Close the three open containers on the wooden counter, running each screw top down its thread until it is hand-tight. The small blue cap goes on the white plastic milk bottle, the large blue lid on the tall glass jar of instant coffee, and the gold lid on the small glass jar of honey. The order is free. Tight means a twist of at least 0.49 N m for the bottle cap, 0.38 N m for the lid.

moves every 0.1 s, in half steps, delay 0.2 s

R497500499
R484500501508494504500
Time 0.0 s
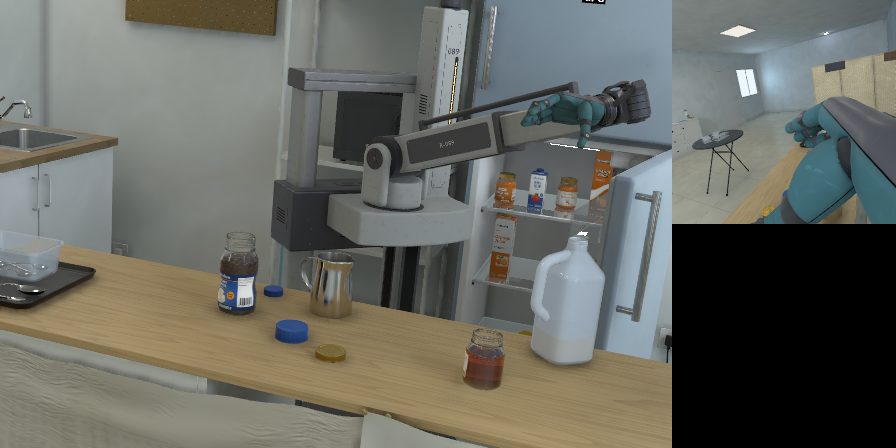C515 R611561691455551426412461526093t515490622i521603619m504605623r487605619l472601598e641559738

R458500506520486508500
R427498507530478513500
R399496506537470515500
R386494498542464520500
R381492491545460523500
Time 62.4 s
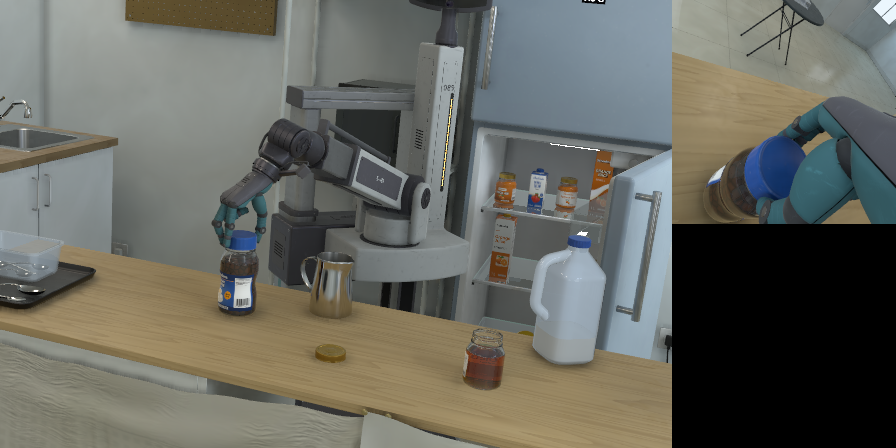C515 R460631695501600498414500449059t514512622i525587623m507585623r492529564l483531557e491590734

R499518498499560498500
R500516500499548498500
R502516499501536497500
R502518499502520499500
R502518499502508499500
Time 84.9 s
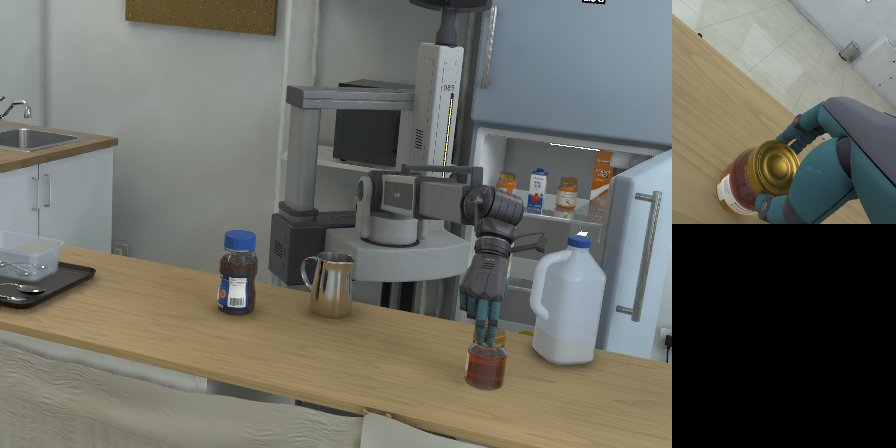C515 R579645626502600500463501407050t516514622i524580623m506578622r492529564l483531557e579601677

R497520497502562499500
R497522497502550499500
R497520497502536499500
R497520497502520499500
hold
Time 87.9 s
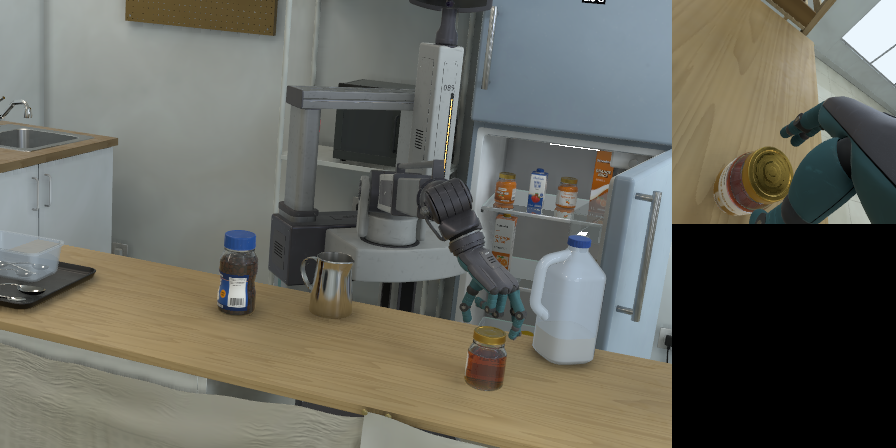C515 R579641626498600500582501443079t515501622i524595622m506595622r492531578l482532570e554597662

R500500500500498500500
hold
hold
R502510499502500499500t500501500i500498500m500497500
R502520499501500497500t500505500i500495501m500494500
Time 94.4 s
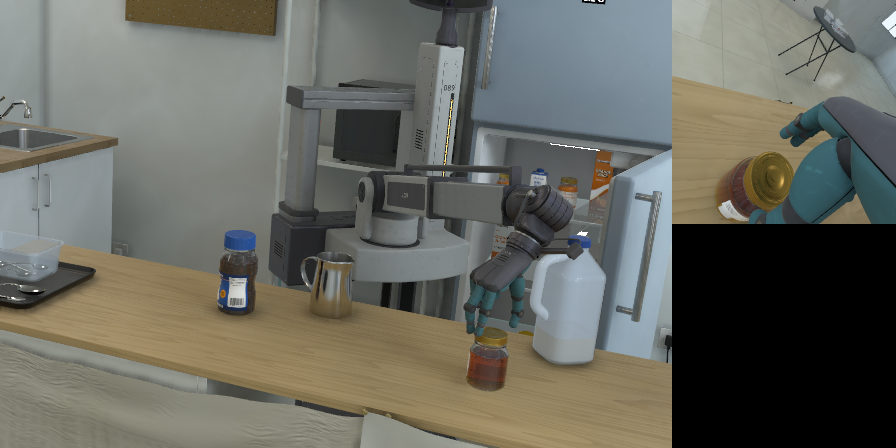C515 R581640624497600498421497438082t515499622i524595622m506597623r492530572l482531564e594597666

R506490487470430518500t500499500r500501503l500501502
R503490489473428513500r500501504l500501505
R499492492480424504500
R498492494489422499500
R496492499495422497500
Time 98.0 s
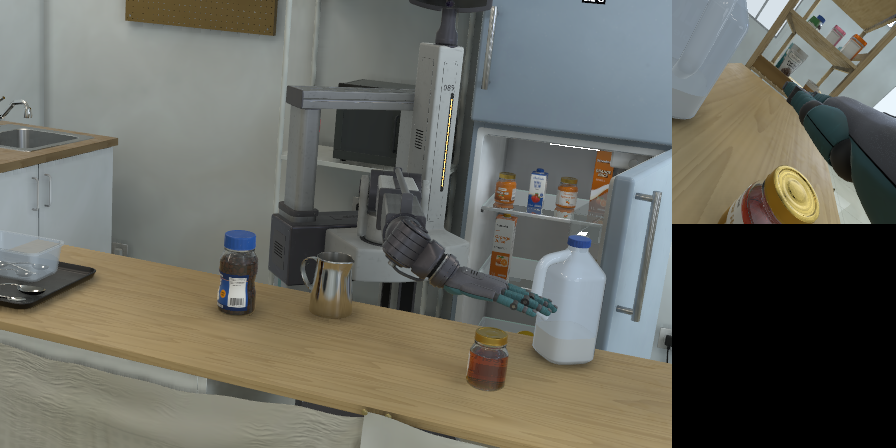C515 R585647630541591494588459478026t556604574i526641592m505650597r482641593l461620581e540616660

R507554502499494496500
R502540499t498501500
R500528500
R500526500
R500524500t500499500
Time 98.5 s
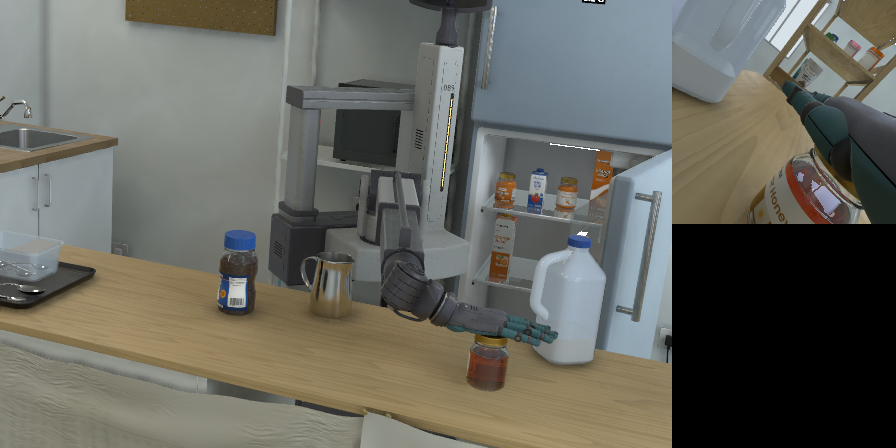C515 R588661631546589497588454488027t557603574i526641592m505650597r482641593l461620581e540631657

R501522497t501499500
Rt499500500l500501499
Rt500501500
R504522499
R504530499
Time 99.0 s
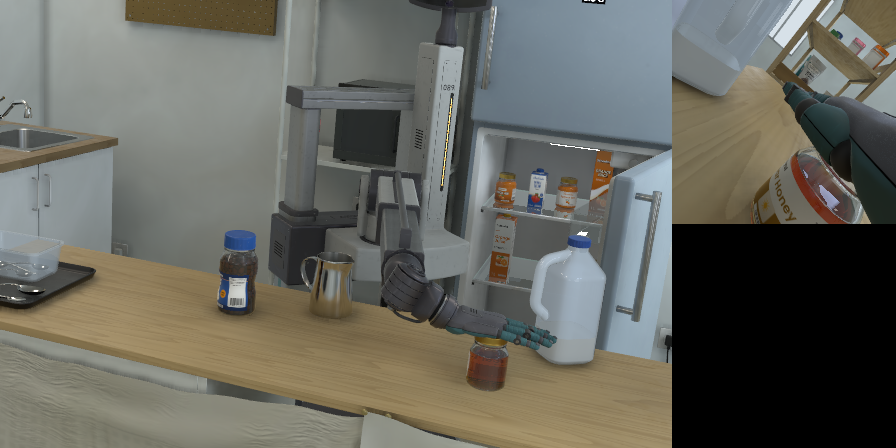C515 R587662631544590495589456489027t556603574i526641592m505650597r482641593l461620581e541631657

R504538499506502494500
R505540496506508494500
R504540494506516494500
R508538493506524492500l499499500
R508538493508530491500
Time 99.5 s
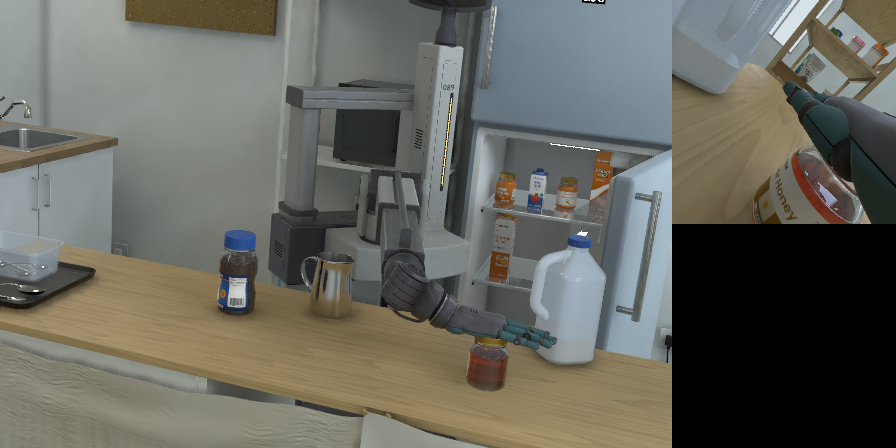C515 R587663631543590494589456488026t556604574i526641592m505650597r482641593l460621580e541632657

R508538491508534491500t499500500
R510538491505534490500
R510538491504534488500l501499502
R507538489505534490500
R505538490503532491500t498500501l501500501
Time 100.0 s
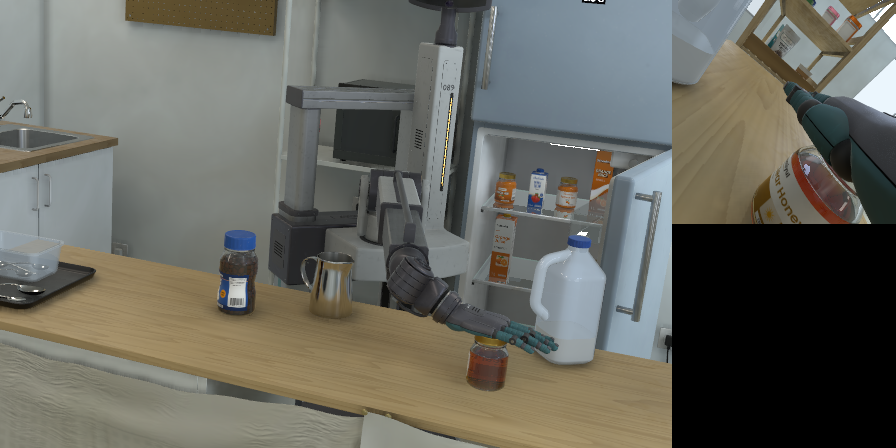C515 R588663629540590483583457466026t555604574i526641592m505650597r482641593l460620580e544631667

R507538489503530489500l500501499
R506538492503524489500
R504538494503518489500t499501500
hold
R503538497501506489500t501500499
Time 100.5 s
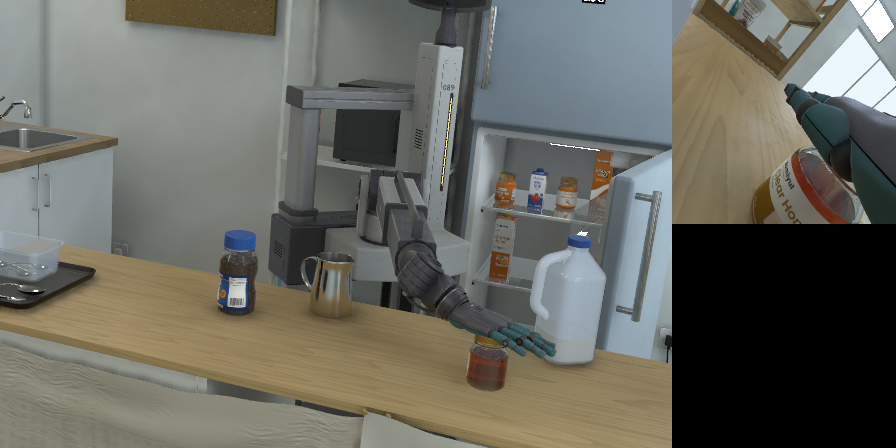C515 R589663627535590474572457446026t553604575i526641592m505650597r482641593l460620581e549631675

Rt502500499
hold
hold
R504538494501510489500
R504540492503516491500t501499500l500500501
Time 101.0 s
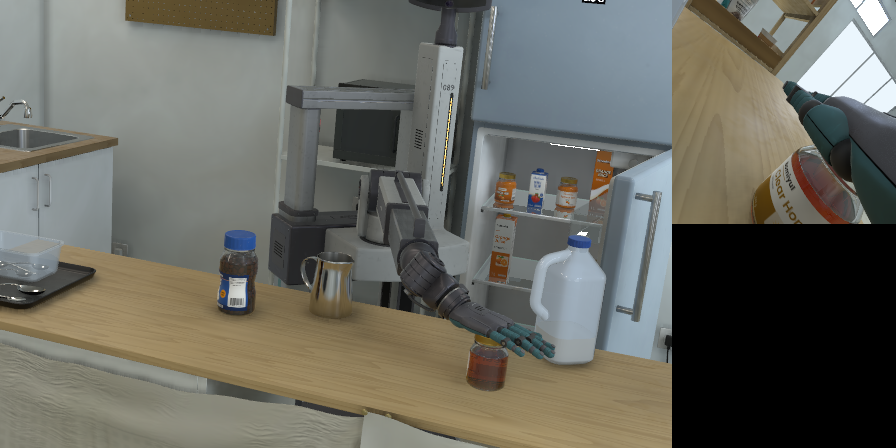C515 R589663626533590473571457444026t556604574i526641592m505650597r482641593l460620581e549631676

R504540492503520491500
R505540490501524489500t499500501
R506540492501522489500t499500501l500499501
R504540494501516489500t499500501l500498502
Rt499500500l500499501
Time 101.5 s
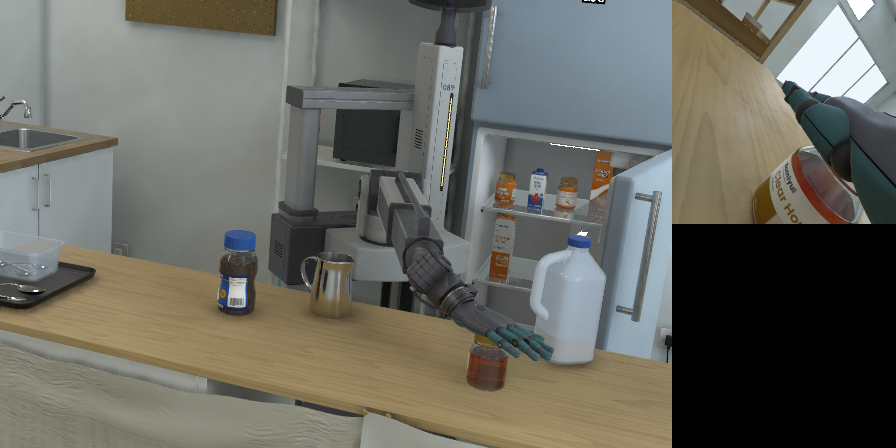C515 R589663625529591469562458434027t557603574i526641592m505650597r482641593l460620581e552631679

hold
Rt499501500l500501499
R504540494499504490500t499501500
hold
hold
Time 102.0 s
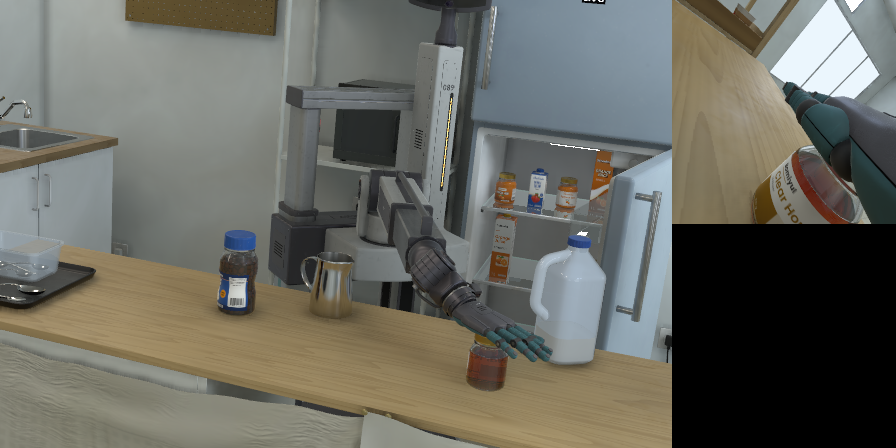C515 R589663625528591468560458432027t556604575i526641592m505650597r482641593l460620581e554631681

R505528496t501500500l500500499
R505514496503504489500
R505496496t499501500
R501474497498504488500t496502500l500501499
R497436511485508482500t497501500l500499502
R492404528473514475500t501500500l500499502
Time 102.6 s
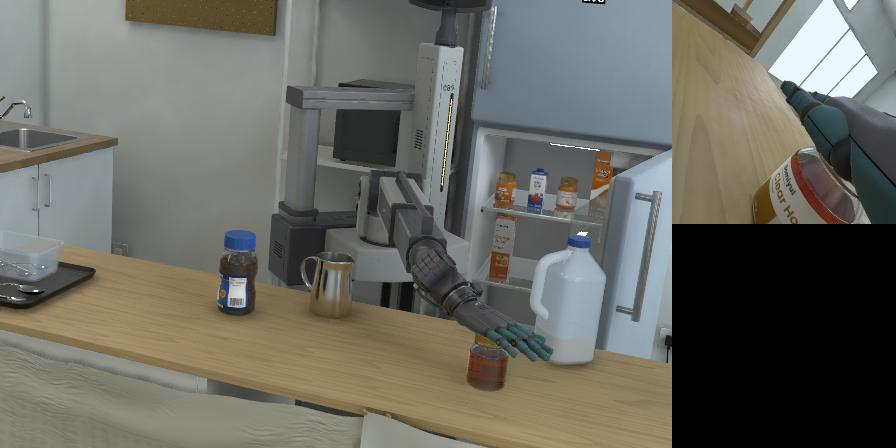C515 R589662625529591469558458431027t557603575i526641592m505650597r482641593l460620580e554630681

R492394539472520478500t501500500l500500501
R493394542480524485500t499500500
R495394544492526494500t501500500
R495394544500526500500t499500500
R496402539500524500500t501500500l500500499
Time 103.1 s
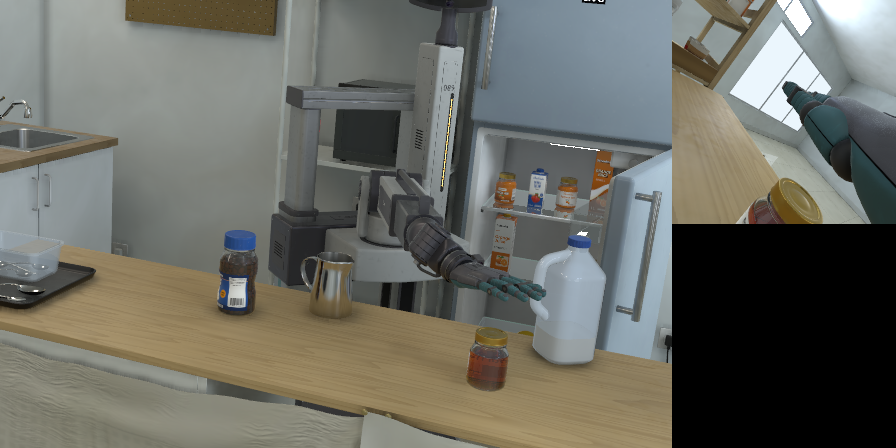C515 R588639631537578450541438433027t556604574i526641592m505650597r482641593l460620581e554621697

R497414535497522499500t499500500
R496434527497516499500t499500500
R497452518497512499500t498501500
R501476508
R501494502t499501500
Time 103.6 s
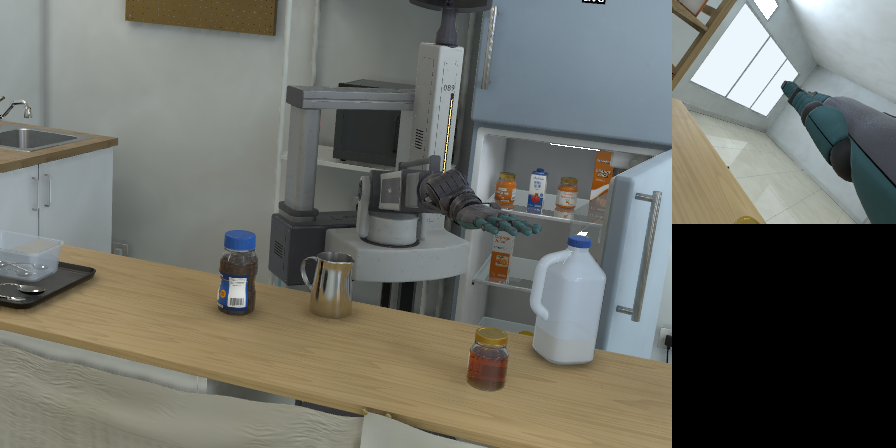C515 R586616641526577442526437427027t557603574i526641592m505650597r482641593l460621581e559601712

Rt498501500
hold
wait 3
R501504497t501499500
hold
hold
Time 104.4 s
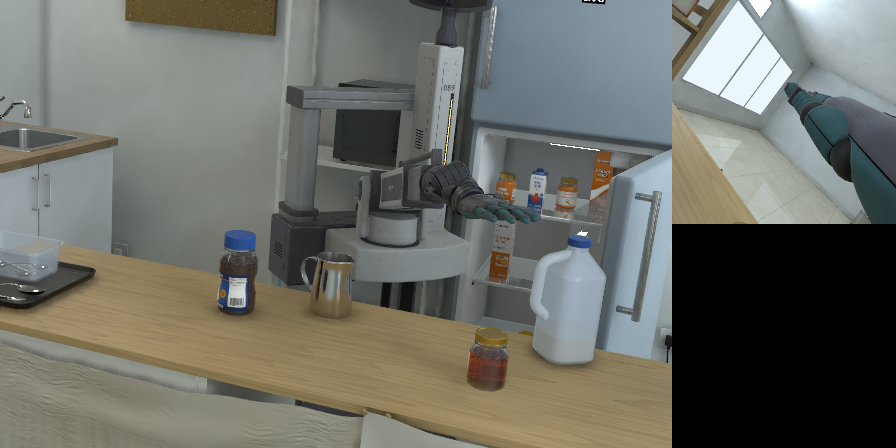C515 R586612642525577441524436427026t554605574i526641592m505650597r482641593l460621580e560599714

Rt501500500
hold
Rt503498501i500499501
Rt518481511i499491510m500494506r500498502
Rt521453529i497478520m500484515r502492509l502497504
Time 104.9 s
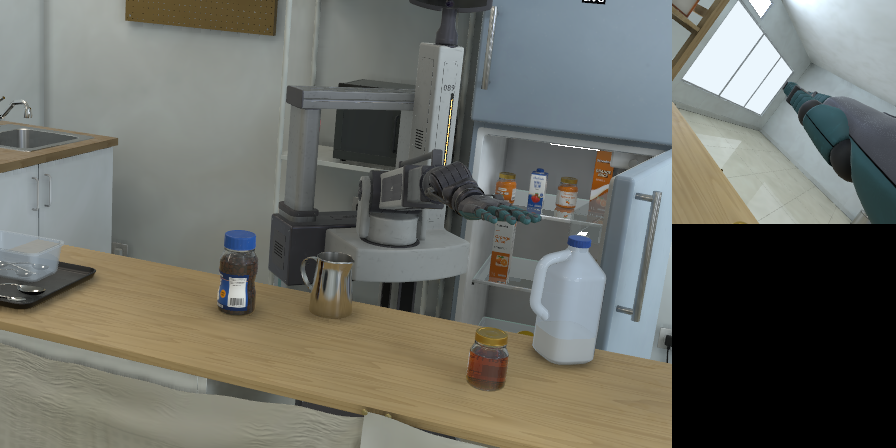C515 R586613642525577441524436427026t556604574i526641592m505650597r482641593l460621580e560599714

Rt500426542i495469523m499469521r503482517l505493509
Rt458413538i496477515m499468517r504472522l509486514
Rt445430521i498483508m500473511l509485513
Rt455459505i499492504m500484505
Rt479482498r501491504l503494504
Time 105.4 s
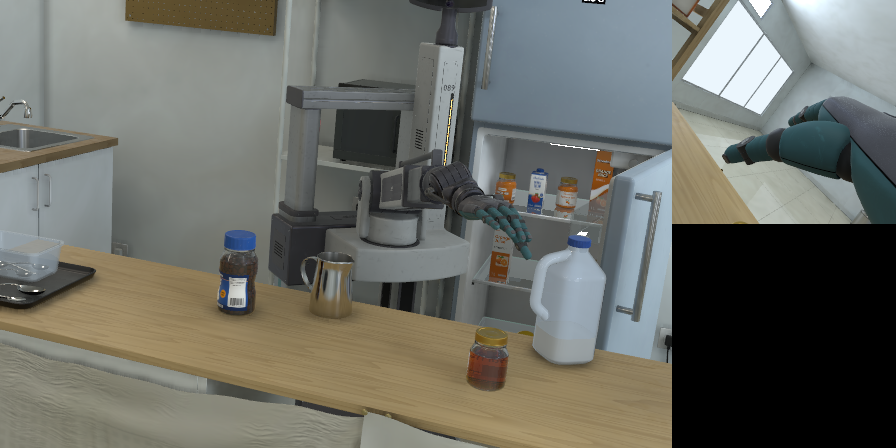C515 R586613642525577441524436427079t550519623i522610616m504617620r486619613l467611592e560599714

Rt491491498
Rt496495498
Rt496498498
Rt498500499
Rt499500500
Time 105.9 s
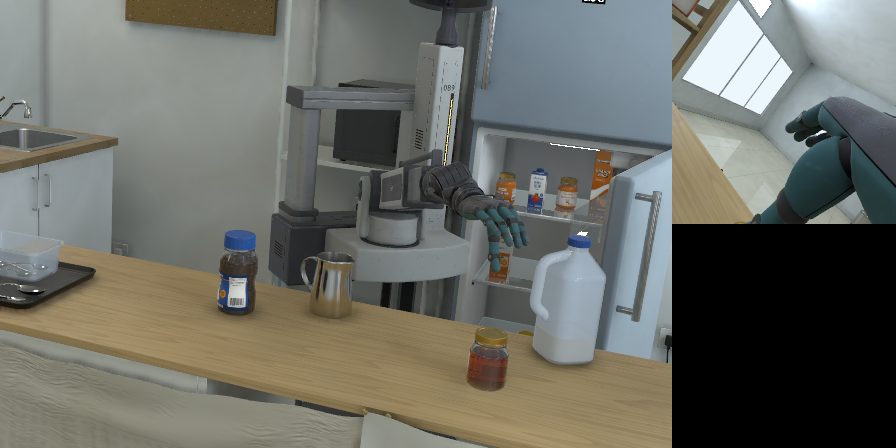C515 R586613642525577441524436427093t516490622i521604619m504605623r487606619l471602598e560599714

hold
hold
hold
hold
hold
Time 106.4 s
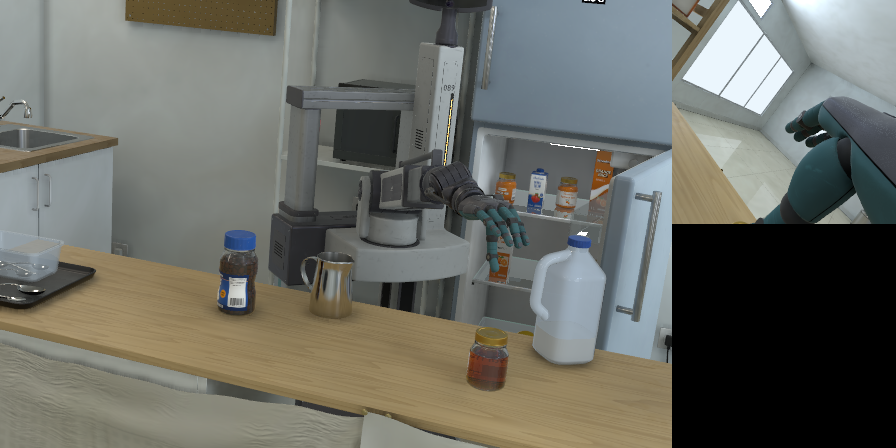C515 R586613642525577441524436427093t515490622i521604619m504605623r487606619l472602598e560600714

hold
hold
hold
hold
hold
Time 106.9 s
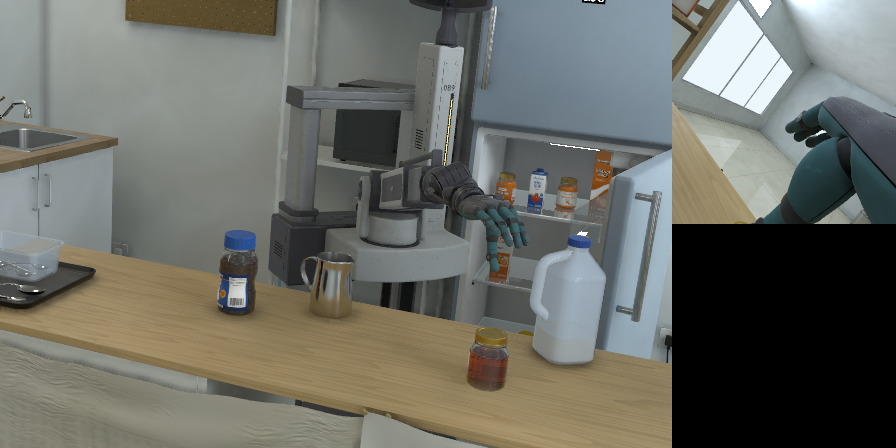C515 R586613642525577441524436427093t515490622i521604619m504605623r487606619l472602598e560600714

done
